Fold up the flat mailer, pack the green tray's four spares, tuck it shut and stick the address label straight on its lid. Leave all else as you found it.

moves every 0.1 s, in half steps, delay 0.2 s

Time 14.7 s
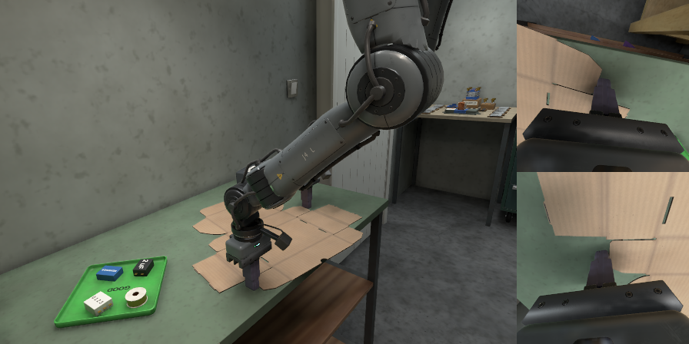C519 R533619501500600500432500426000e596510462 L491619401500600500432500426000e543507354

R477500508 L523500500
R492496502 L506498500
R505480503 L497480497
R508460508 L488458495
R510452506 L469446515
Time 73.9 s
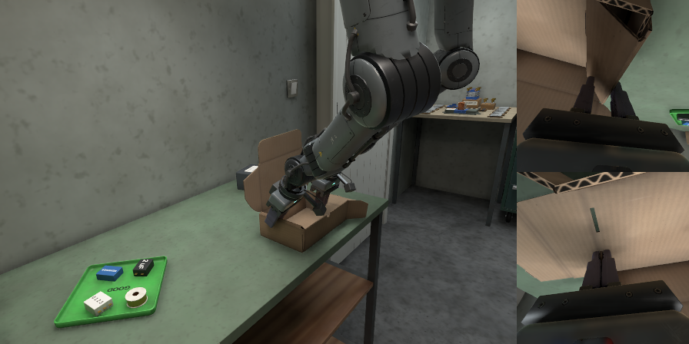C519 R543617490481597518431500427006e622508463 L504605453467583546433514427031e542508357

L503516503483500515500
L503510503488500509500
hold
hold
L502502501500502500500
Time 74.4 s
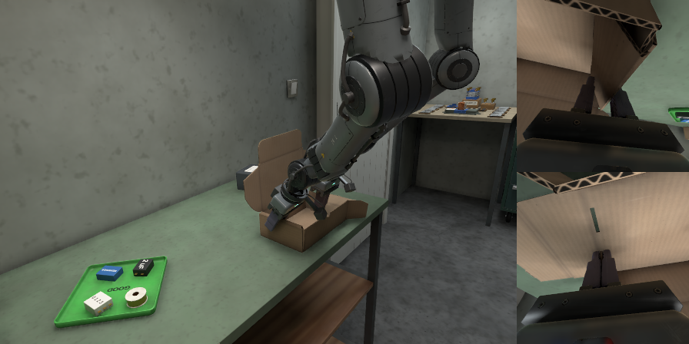C519 R543618490481597518431500427006e622508463 L504608453462583540433505426031e542508362

hold
hold
L501512502491500506500
L501520504485500514500
L502514506489500511500e487500539
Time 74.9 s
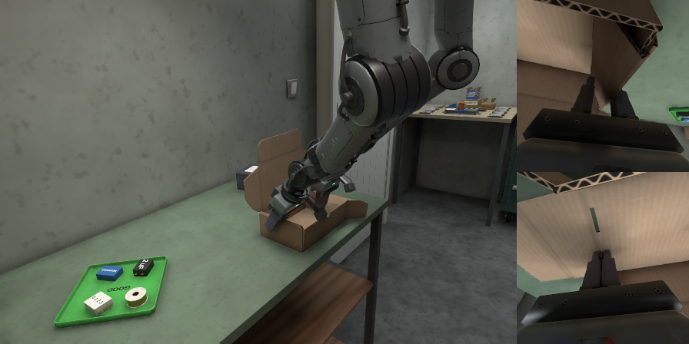C519 R542618490481597518431500427006e622508463 L504608453461583539432503426030e542508362

Le477502516
L504506507500500500490e477504506
L503508505495500503490e486502516
L503510503488500509490e495498536
L500508500490500509500
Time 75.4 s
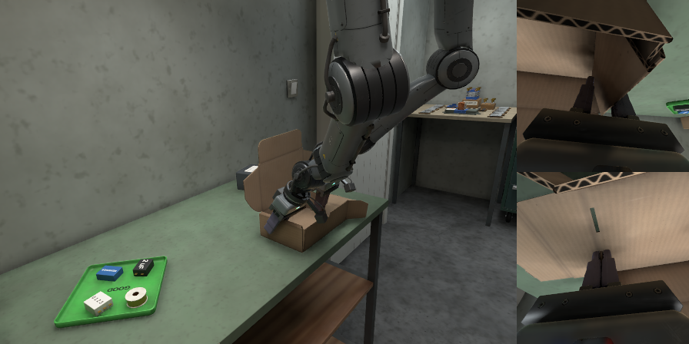C519 R542617490481597518431500427006e622508463 L503611453456583533433493426031e538509368

L500504500497500505490
L500504500499500502490
L502504501498500501490
L502504499503500497490
L502504501510500491490
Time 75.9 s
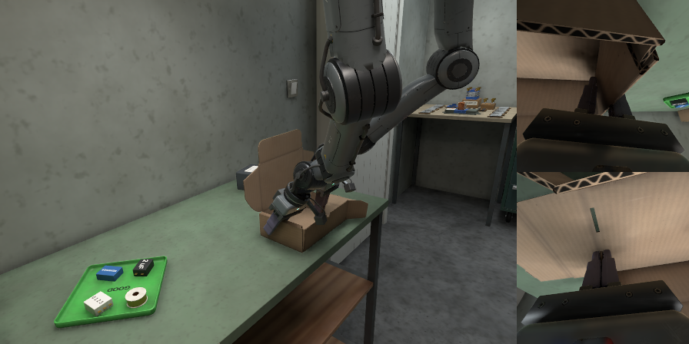C519 R542618490481597518431500427006e622508463 L502611452452583529433486427024e537509371

L502504501510498491491
L502504499510498491492
L500502500507500494493
L499502498502500499494
L499502498501500502494
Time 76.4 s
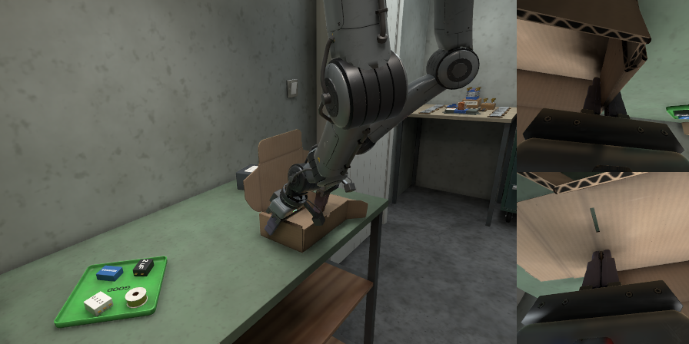C519 R542618490481597518431500427006e622508463 L502611452460584537432500426013e536509364

L499502498500500500494
hold
hold
L499512498500500500508
L499520498
L499530498
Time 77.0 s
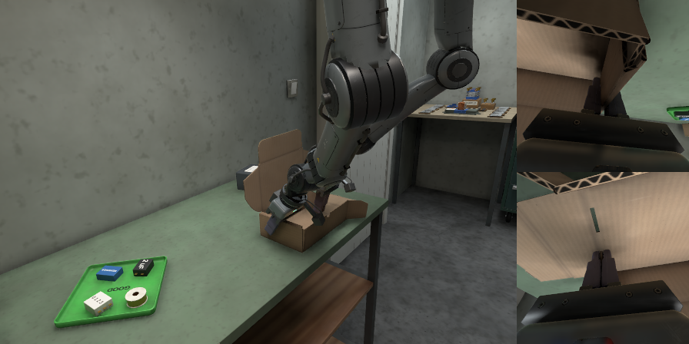C519 R542618490481597518431500427006e622508463 L502611452460584537432500426012e536509364

L499538496
L499534496500500500508
L501532498502500499500
L499532498506500498500
L499532498510500497500
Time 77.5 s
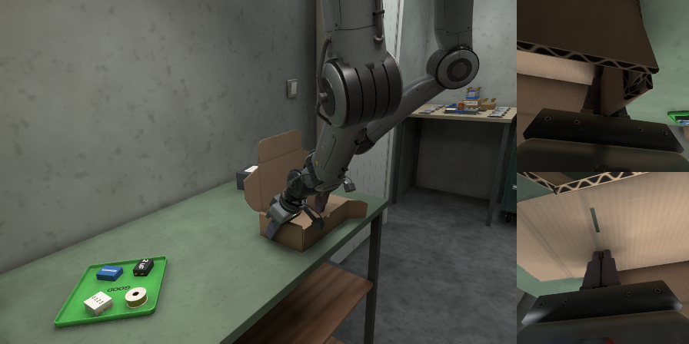C519 R542618490481597518431500427006e622508463 L502615452460584537432500426014e535509367

hold
L498530499505502505508
L495530497495502514500
L495528495487502522500
L493528496489500522500
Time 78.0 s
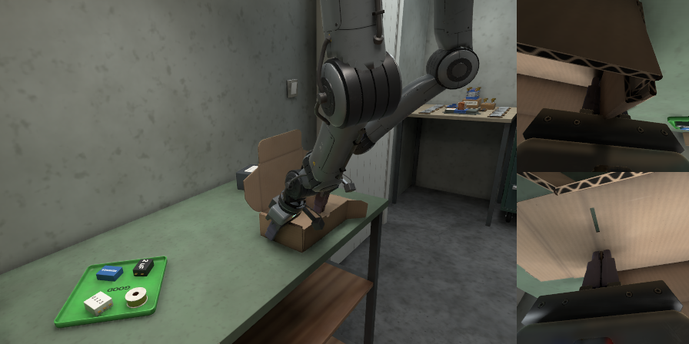C519 R542618490481597518431500427006e622508463 L502616452463585537433503426015e535509367

hold
L495526497499494513508
R502500499500500500500 L501500498500500500500
hold
hold
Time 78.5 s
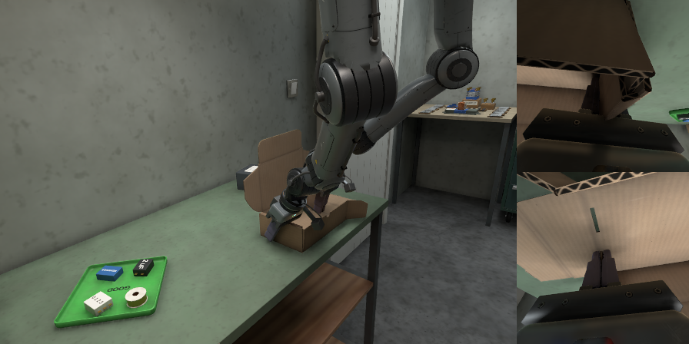C519 R542617490481597518431500427006e622508463 L502616451460586532430494429017e535509369

hold
L500504500
L498500501508500506500
L497494503519498509500
L494494502522498513500
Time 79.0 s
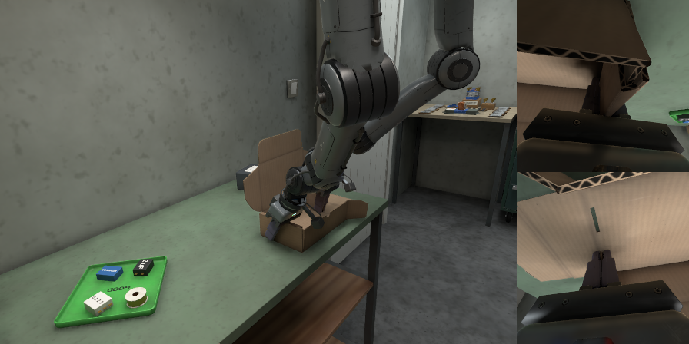C519 R543617490482597518431500427006e622508463 L502616451462587531430495428015e535509369

L496500499516500514500
L497510497509500512509
L500520494506500507500
R502500499500500500500 L502500499500500500500
hold
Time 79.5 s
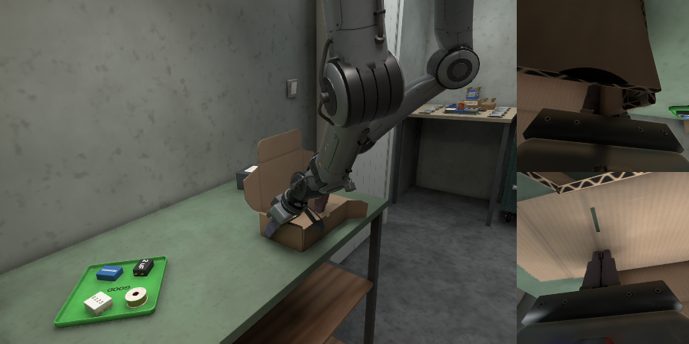C519 R543617490482597517431500427006e622508463 L501614453455579541432499427015e536509367

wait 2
L499502498501500502509
hold
L501508498502500501508
L501516496505500503500
L502522493505500503500
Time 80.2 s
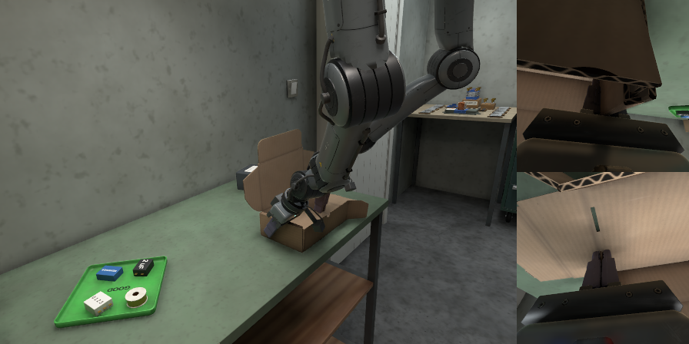C519 R543617490482597517431500427006e622508463 L501613453456580541432499427014e536509367

L502530493504502501500
L502532493506502498500
L502532493510502497508
L500530494510502499500
L500530494
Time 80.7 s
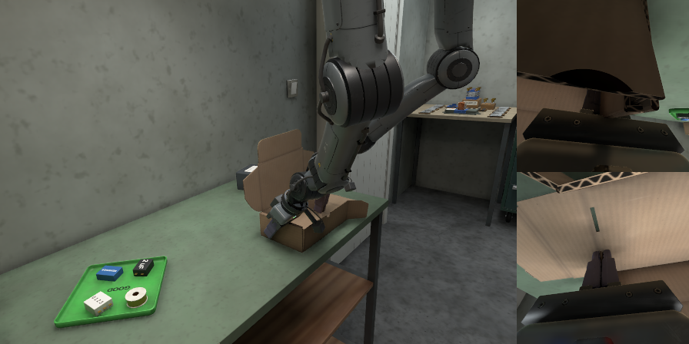C519 R543617490482597517431500428006e622508463 L502614453457580542432502427015e536509367

L500530494501502510500
L498530492493502519500
L498528492494502518500
hold
hold
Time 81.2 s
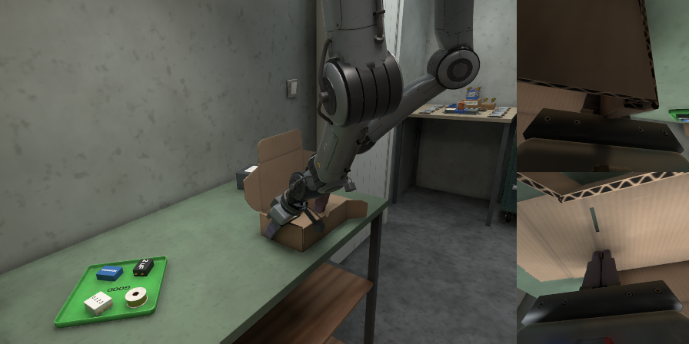C519 R543617490482597517431500428006e622508462 L502615452457581539432499427014e536509368

R498500501502498501520 L500526494502498499505
R497502503502496501500 L504524491500498492500
L502522491501500496500
R498494501502498501500
R503462497 L500520492500502500500
